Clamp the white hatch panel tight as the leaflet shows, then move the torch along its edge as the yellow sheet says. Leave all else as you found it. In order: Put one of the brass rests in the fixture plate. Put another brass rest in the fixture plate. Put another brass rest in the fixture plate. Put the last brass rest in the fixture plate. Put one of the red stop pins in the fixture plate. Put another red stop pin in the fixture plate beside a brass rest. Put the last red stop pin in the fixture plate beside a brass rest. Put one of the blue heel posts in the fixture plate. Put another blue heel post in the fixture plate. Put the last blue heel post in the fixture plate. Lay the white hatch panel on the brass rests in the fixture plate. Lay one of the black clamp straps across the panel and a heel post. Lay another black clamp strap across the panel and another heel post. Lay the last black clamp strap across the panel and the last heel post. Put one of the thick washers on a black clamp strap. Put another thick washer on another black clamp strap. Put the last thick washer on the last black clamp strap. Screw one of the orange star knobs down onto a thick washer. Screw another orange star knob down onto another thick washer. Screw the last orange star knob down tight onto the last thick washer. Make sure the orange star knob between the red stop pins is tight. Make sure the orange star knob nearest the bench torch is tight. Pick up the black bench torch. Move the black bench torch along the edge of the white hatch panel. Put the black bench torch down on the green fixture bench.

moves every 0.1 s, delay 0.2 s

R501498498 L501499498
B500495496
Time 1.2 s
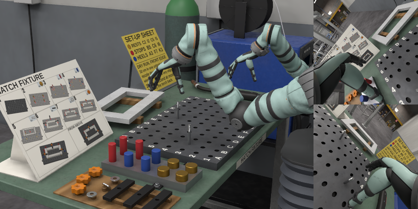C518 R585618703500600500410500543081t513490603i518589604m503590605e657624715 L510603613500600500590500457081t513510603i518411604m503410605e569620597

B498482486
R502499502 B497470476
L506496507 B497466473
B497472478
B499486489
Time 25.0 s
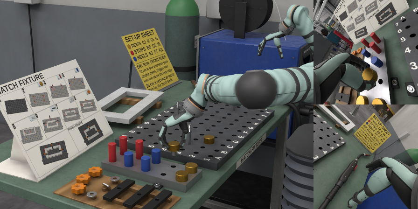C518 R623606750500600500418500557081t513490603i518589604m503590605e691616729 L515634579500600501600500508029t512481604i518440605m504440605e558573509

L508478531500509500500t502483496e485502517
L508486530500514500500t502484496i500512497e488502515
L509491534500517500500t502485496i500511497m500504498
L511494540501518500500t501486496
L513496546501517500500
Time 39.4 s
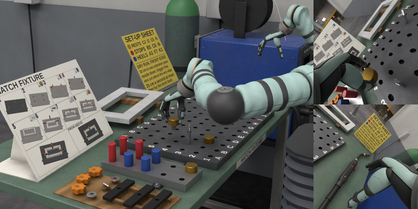C518 R623606750500600500418500557081t513490603i518589604m503590605e691616729 L515631619501600499583499445029t513482604i518440606m503441605e544589529

L498517541501506501500
L498523531
L499521517
L500516505
L500508498
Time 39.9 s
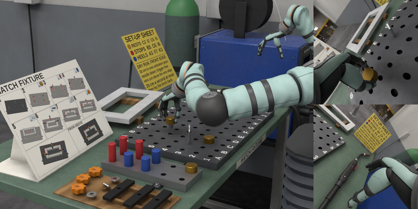C518 R623606750500600500418500557081t513490603i518589604m503590605e691616729 L514640642501600499576499435029t513482604i519440606m504440605e539599551

L500502497
hold
hold
hold
hold
L500498498
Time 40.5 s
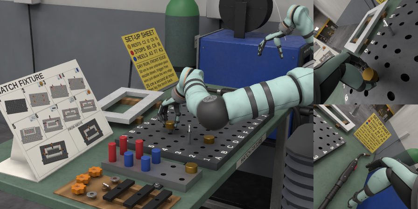C518 R623606750500600500418500557081t513490603i518589604m503590605e691616729 L514643642500600500576500435029t512482604i519440606m504440605e540602553

L500498497
hold
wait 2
L501500499
L501503499
L501506499
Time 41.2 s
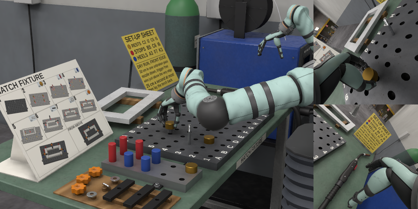C518 R623606750500600500418500557081t513490603i518589604m503590605e691616729 L513643642500600500576500435029t512482604i519440606m504440605e540602552

L501508499
L501509499
L500507499
L501503499
hold
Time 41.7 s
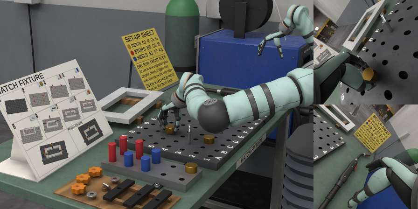C518 R623606750500600500418500557081t513490603i518589604m503590605e691616729 L513648642500600500576500435029t512482604i519440606m504440605e541604552

L501498499
hold
Lt502488497i499509498m500503499
Lt501496500i499503500m500501500
Lt500501500i500499500m500499500
Lt500501500i500499500m500498500
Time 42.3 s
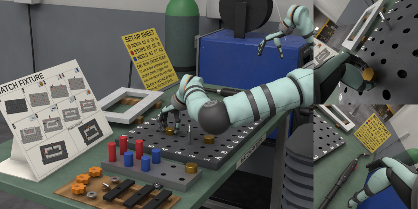C518 R623606750500600500418500557081t513490603i518589604m503590605e691616729 L513649642500600500576500435030t513482604i519440606m504440605e541605552

Lt500501500i500498500m500498500
Lt500502500i500498500m500497500
L500499499t500505500i500494500m500495500
Lt500507500i500493500m500493500
Lm500494500
hold
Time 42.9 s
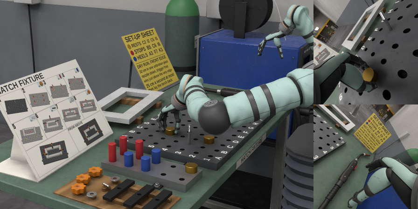C518 R623606750500600500418500557081t513490603i518589604m503590605e691616729 L513649642500600500576500435037t513486605i519436606m503436605e541605552

Li499499499
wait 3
L501497499
L501492499
L501484498
L500471494
